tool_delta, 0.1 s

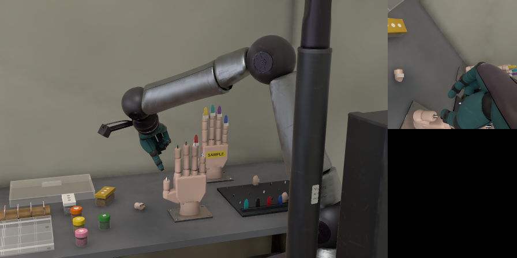R -90 462 1328, 37 93 9, -19 -3 98, 11, tips 15 28 124, 16 65 126, 7 43 74, -10 40 65, -21 39 59. Camera 616, 0 27 96, 100 -1 0

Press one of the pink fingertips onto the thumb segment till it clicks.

R530518522507517531505t500496500i500504500m500500500r500500501l500500500
